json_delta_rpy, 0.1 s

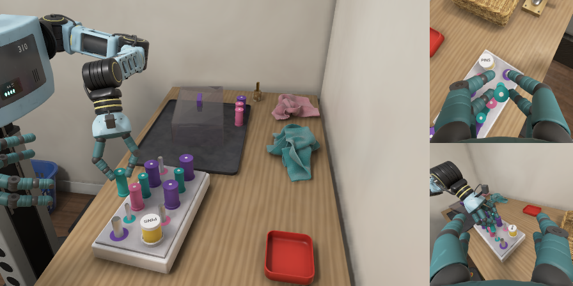R 426 -321 323, 60 76 -26, 74 -65 -17, 112, tips 19 -66 131, 19 66 131, -19 66 131, -19 -66 131. L 485 -163 210, 27 -42 -87, -84 -54 0, 19, tips 19 17 131, 19 -18 131, -19 -19 131, -19 19 131. Base. Camera 864 -713 682, -23 82 -53, 96 27 -1

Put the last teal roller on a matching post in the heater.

{"left": {"position": {"x": 0.1, "y": 0.1, "z": -4.3}, "rotation": {"roll": 0.0, "pitch": -0.1, "yaw": -0.1}}}
